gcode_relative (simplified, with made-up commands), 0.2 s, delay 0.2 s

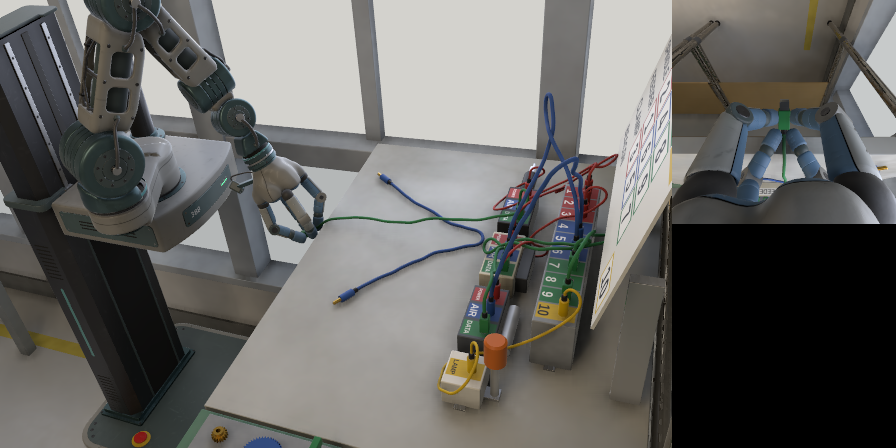R 389 40 841, 44 0 -90, 63 71 31, 18, tips 0 -21 157, 22 0 158, 0 17 156, -17 0 156. Base. Camera 938 -900 1634, -37 72 -59, 92 38 -12

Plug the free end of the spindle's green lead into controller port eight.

G91 G1 X0.6 Y0.1 Z-3.5 A0.2 B3.3 C0.0 S17.3
M100 (thumb) 0.0 -1.4 1.5
M100 (middle) 0.0 0.6 0.9
